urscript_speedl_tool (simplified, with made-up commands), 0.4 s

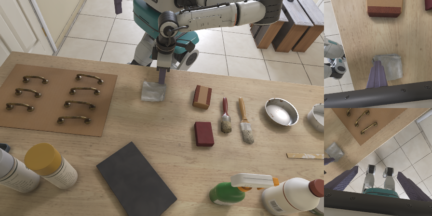R -169 416 750, 0 100 0, -65 0 76, 128. L 51 626 555, 0 100 -1, -7 -1 -100, 0. Camera 666, 7 83 55, 100 -8 0

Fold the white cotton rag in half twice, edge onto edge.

right: speedl(in_tool([0.000, 0.000, 0.000, 0.00, 0.00, 0.00]), a=5)
right: rq_move(0)
left: speedl(in_tool([-0.006, -0.011, -0.001, 0.00, 0.00, 0.00]), a=5)
left: rq_move(195)
